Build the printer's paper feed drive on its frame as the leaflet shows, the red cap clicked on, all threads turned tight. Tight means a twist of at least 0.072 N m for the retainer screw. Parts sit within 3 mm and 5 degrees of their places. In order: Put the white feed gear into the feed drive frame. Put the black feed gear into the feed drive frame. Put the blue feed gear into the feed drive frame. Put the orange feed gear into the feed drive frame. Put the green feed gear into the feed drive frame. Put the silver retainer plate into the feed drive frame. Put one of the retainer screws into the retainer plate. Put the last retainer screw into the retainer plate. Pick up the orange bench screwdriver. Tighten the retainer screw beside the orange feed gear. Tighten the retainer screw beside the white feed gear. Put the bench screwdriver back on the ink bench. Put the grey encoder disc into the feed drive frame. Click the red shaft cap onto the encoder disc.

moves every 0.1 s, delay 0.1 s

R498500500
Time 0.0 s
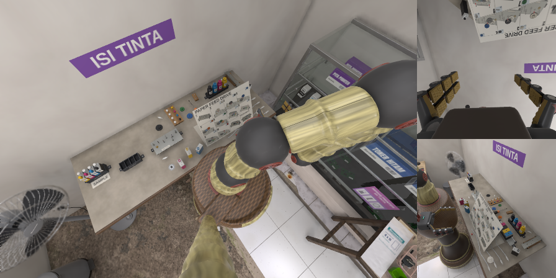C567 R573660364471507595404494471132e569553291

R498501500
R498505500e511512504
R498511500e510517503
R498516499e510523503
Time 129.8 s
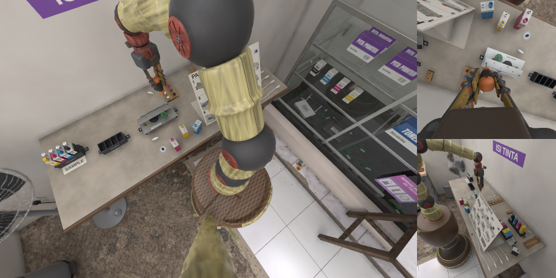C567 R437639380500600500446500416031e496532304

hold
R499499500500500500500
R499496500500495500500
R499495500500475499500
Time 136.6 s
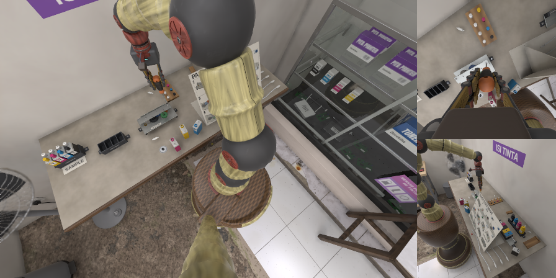C567 R437638379500600500594500535031e496532303

R498501500500438500500
R498501500500438500500
R498500500500439499500
R498500500500439499500
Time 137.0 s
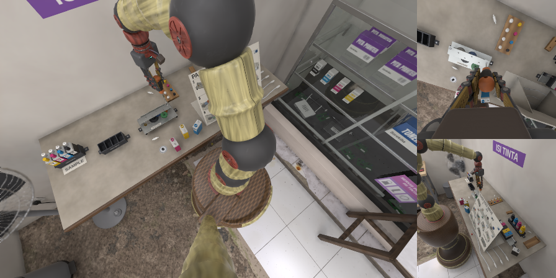C567 R437638380500600500533500594031e496532304

R498501500500438500500
R499501500500438500500
R499501500500438500500
R498500500500439500500
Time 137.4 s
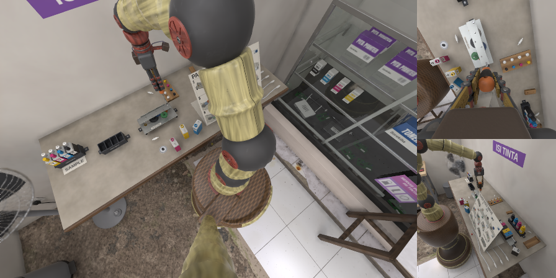C567 R438638380500600500449500586031e496532303

R498501500500443500500
R498504500500463499500
R499507499500489499500
R498506499500521500500
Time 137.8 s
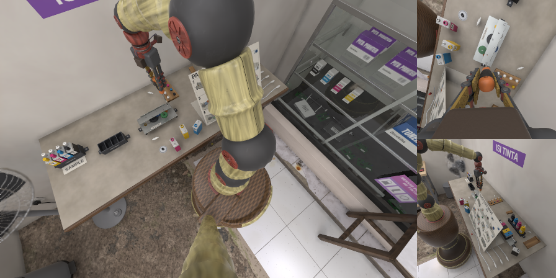C567 R437640380500600500412500548031e496532304

R499504500500546500500
R498503500500559500500
R498503500500563500500
R498503500500563500500
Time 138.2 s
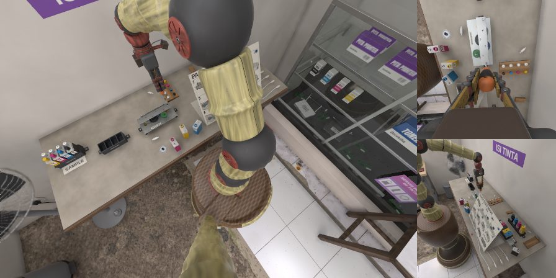C567 R437640380500600501467500594031e496532304

R498503500500563500500
R498503500500563500500
R498503499500563500500
R499503499501563501500
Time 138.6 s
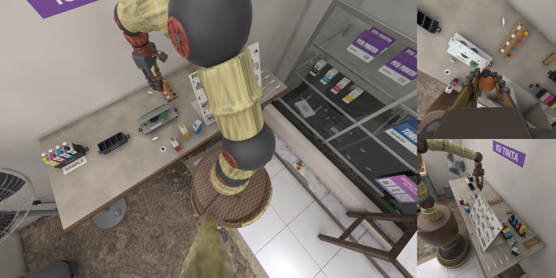C567 R437640380500600500551500586031e495532304

R499503499501563501500
R498503500500563501500
R498503500500562500500
R498503500500562500500
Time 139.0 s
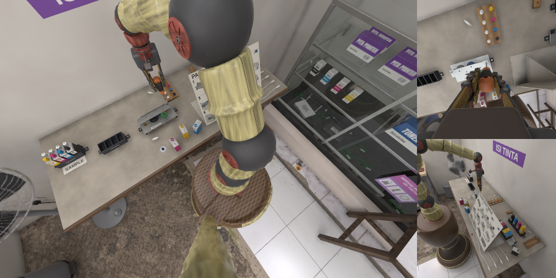C567 R437640380500600500599500516031e496532304

R498503500501563500500
R498503500501563500500
R498503500501563500500
R499503500501563500500
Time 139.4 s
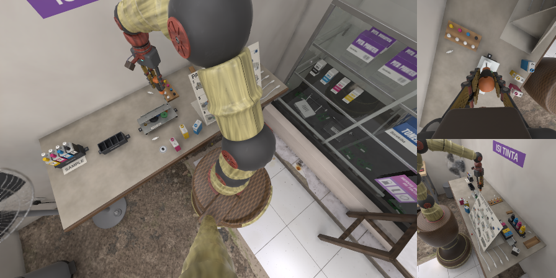C567 R437640380500600500575500434031e495532304

R499503500501563500500
R499503500501563500500
R498503500500563500500
R498503500500563500500
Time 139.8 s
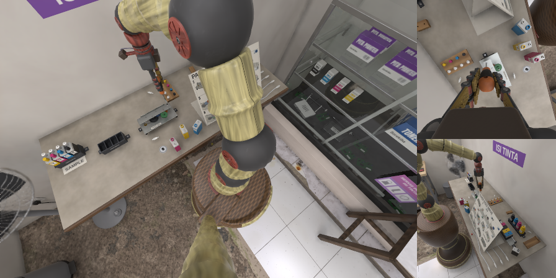C567 R437640380500600500497500400031e496532304

R498503499500559500500
R498503499500538500500
R498503499500516500500
hold
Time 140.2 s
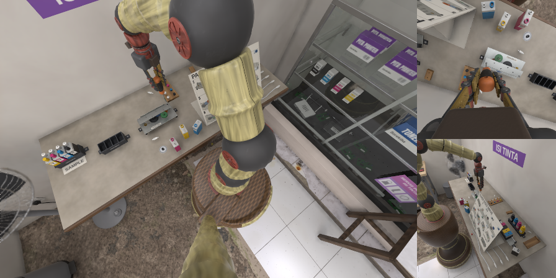C567 R437640380500600500445500416031e496532304

hold
R498499500500499500500
R499496500500495500500
R499496500500475499500
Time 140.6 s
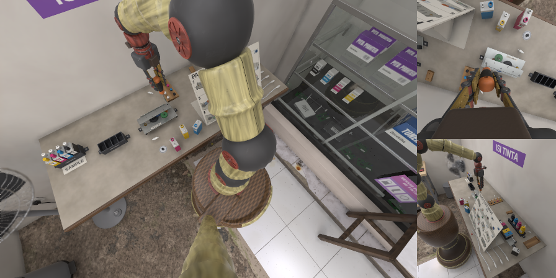C567 R437639379500600500447500415031e496532303

R498498499500453499500
R498500499499441499500
R498500500499439500500
R498500501499439500500
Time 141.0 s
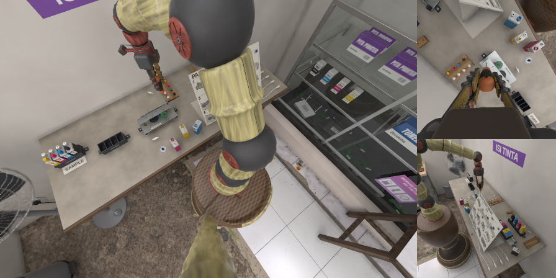C567 R437639379500600500519500402031e496532303

R498501500500438500500
R499501500500438500500
R499501499500439500500
R499500500500439499500
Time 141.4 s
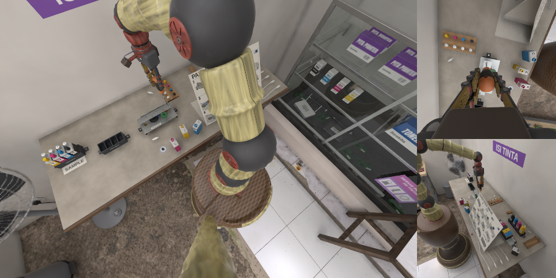C567 R438639379499600500587501451031e496532303

R498500500500438499500
R498500500500438499500
R498501500499439500500
R498501500499439500500
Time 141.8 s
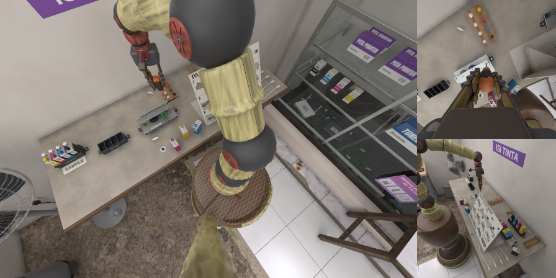C567 R438639379500600500593500535031e496532303

R498501500500438500500
R498500500500438499500
R499500500500438499500
R498500500500439500500
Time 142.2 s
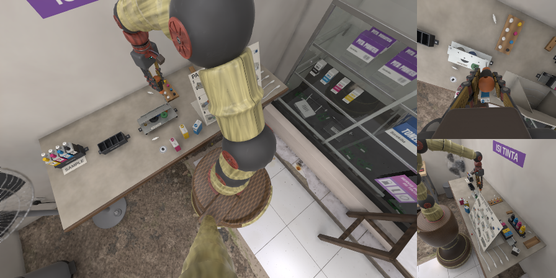C567 R437638379500600500533500595031e496532304

R498501500500439500500
R498501500500439500500
R498501500500438499500
R499501500500438500500
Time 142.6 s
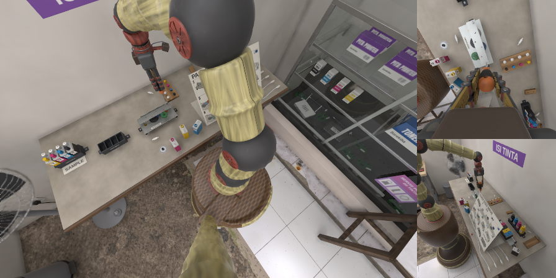C567 R437639380500600500449500586031e496532303

R499501500500442500500
R499504500500463500500
R498507500500489499500
R498506500500522500500
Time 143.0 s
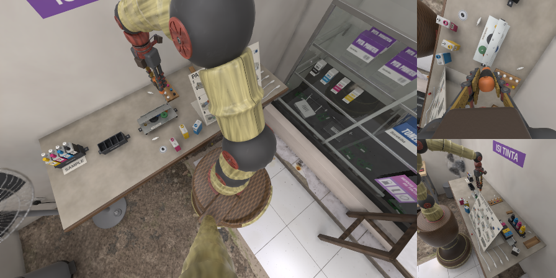C567 R437640380500600500412500548031e496532304

R498503500500546500500
R498503500500559500500
R498503500500562500500
R498503500500563500500
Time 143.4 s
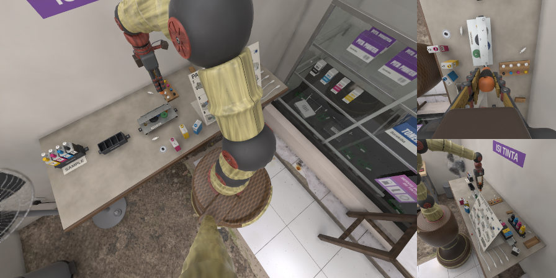C567 R437640380500600500466500594031e496532304

R498503500500563500500
R498503499500563500500
R498503499500563500500
R499503499501563501500
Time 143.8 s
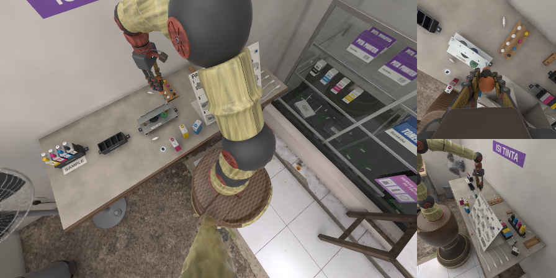C567 R437640380500600500551500586031e496532304

R499503500500563501500
R498503500500563500500
R498503500500563500500
R498503500501563500500
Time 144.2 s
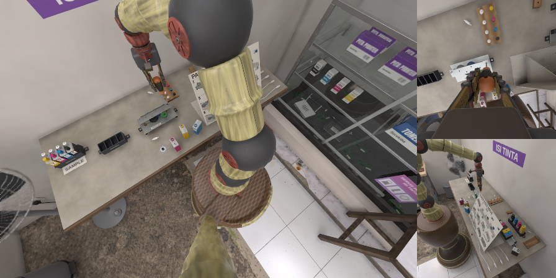C567 R437640380500600500599500516031e495532304

R499503500501563500500
R498503500501563500500
R498503500500563500500
R498503500501563500500
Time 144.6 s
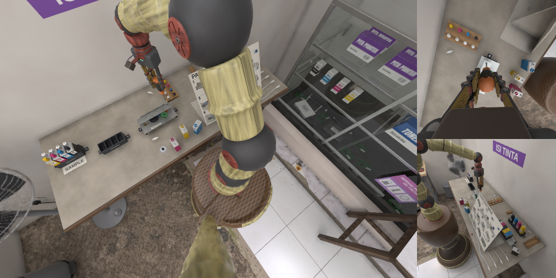C567 R437640380500600500575500434031e496532304

R499503499501563500500
R499503499501562500500
R499503500500562500500
R498503500500563500500
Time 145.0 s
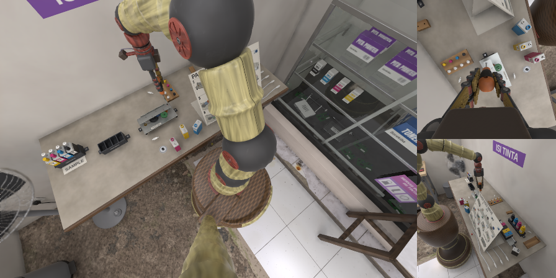C567 R437640380499600500498500400031e496532304

R498503500500559499500
R498503499500539499500
hold
hold
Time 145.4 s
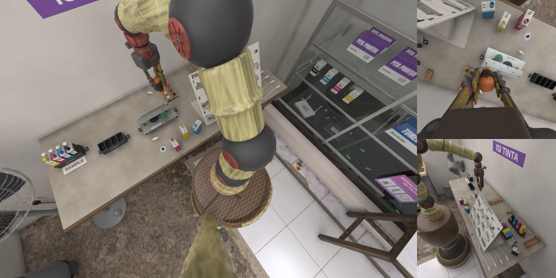C567 R437640380500600500445500416031e496532304

R499503500500501500500
hold
hold
R498499500500499499500
